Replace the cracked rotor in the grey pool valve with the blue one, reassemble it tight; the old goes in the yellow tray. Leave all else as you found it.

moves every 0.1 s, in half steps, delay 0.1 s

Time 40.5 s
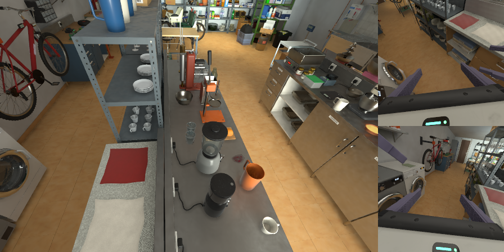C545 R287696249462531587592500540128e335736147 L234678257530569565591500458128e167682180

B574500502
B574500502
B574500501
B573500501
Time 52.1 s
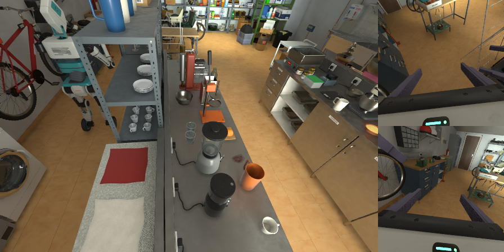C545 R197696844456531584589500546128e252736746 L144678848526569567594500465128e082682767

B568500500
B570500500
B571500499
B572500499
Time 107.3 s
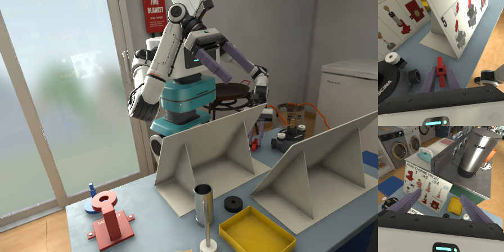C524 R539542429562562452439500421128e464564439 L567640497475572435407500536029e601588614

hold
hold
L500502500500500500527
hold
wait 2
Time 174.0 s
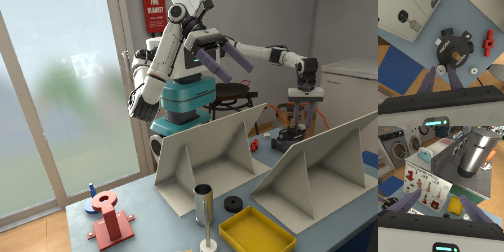C524 R539542429562562452439500421128e464564439 L619623499500600499406501535037e614556574

L500500500500608500500
L500500500502608499500
L500500500502608499500
L500500500500608500500
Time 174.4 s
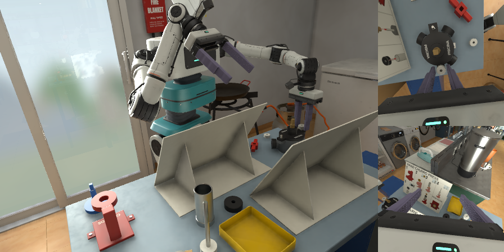C524 R539542429562562452439500421128e464564439 L619623499500600499463501593037e615554574

L500500500500606500500
L500500500500606500500
L500500500500608500500
L500500500502608499500
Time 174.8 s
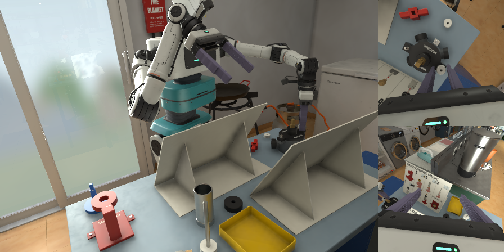C524 R539542429562562452439500421128e464564439 L619623499500600499544501590037e615553574

L500500500502604499485
L500500500500586500500
L500500500500560500500
L500498500500532500500
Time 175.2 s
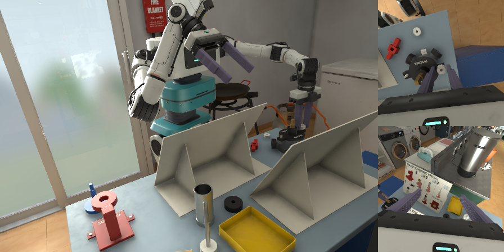C524 R539542429562562452439500421128e464564439 L618623499500600500594500535037e615552574

L500498500
hold
hold
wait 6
L497496499500478500500
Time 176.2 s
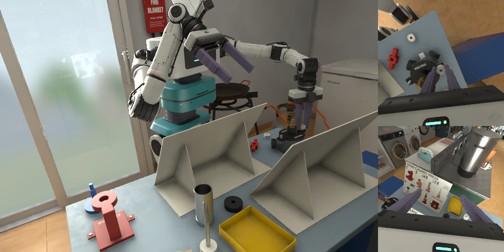C524 R539542429562562452439500421128e464564439 L619623499500600500598500522027e615552574

L497496499500454500500
L497496499500428500500
L497496499500408500500
L497496499500400500500
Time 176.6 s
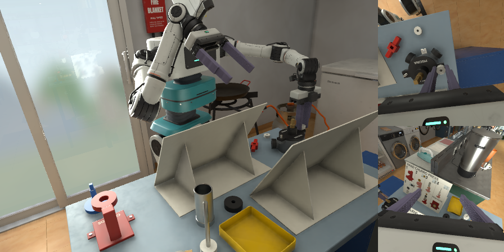C524 R539542429562562452439500421128e464564439 L619623499500600500589500545027e615552574

L497496499500398500500
L497496499498398501500
L497496499498398501500
L497496499500398500500
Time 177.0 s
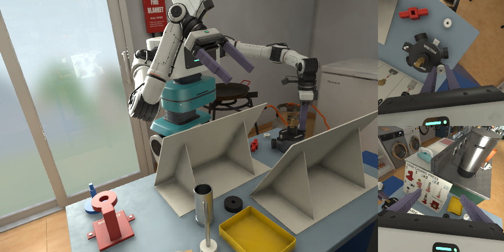C524 R539542429562562452439500421128e464564439 L619623499500600500524500597027e615553574

L497496499500398500500
L497496499498396501500
L497496499498396501500
L497496499500398500500
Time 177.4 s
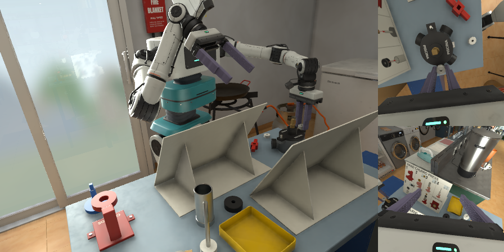C524 R539542429562562452439500421128e464564439 L619623499500600500449500586027e615555574

L499496498500398500500
L499496498499398498500
L499496498499398498500
L499496498499398498500
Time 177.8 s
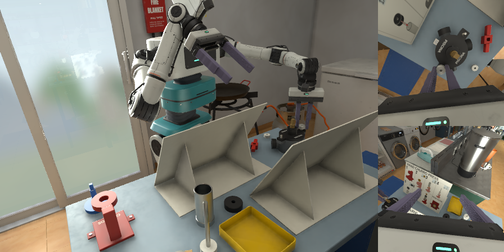C524 R539542429562562452439500421128e464564439 L619623499500600500403500524027e614556574

L499496498499398498500
L499496498499398498500
L499496498499398498500
L499496498499400498500
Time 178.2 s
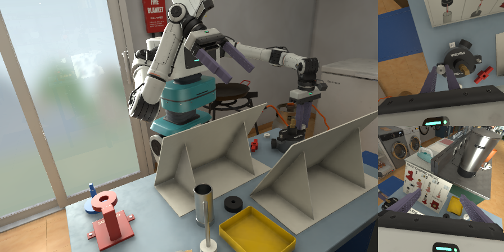C524 R539542429562562452439500421128e464564439 L619623499500600500414500449027e614558574

L499496498500400500500
L499496498500398500500
L500500500500398500500e500500500
L500502500500398500500
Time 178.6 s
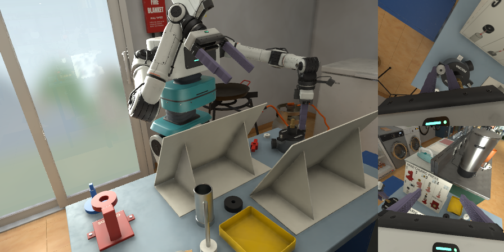C524 R539542429562562452439500421128e464564439 L619622499500600500475500403027e613559573

L500500500500398500500
L498500501500398500500
L498498501500402500500
L500498500500420500500
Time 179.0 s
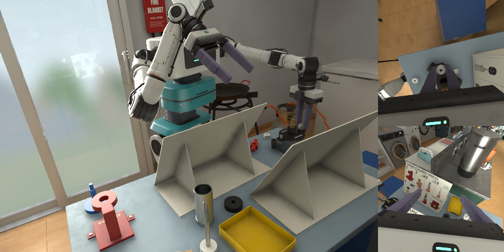C524 R539542429562562452439500421128e464564439 L619622499500600500551500414027e613560573

L500498500500444500500
L500500500500470500500
hold
hold
